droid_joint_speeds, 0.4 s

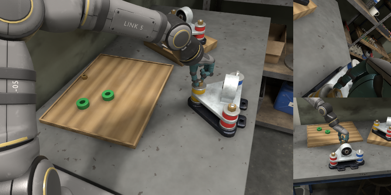R joints -34 37 -60 102 37 25 -2, 547 -148 95, 1 0 -100, 79 -61 0, 6, tips 9 25 105, 18 50 105, 6 37 58. Torso joints 531. Base. Camera 12 -246 516, 66 34 -67, 41 -91 -6

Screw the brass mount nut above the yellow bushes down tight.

[0.00, 0.00, 0.00, 0.00, 0.00, 0.00, 0.00, 0.93, -0.004, -0.036, 0.007, -0.010, 0.036, 0.010, 0.000, 0.000, 0.000, 0.000, 0.000, 0.000, 0.000]
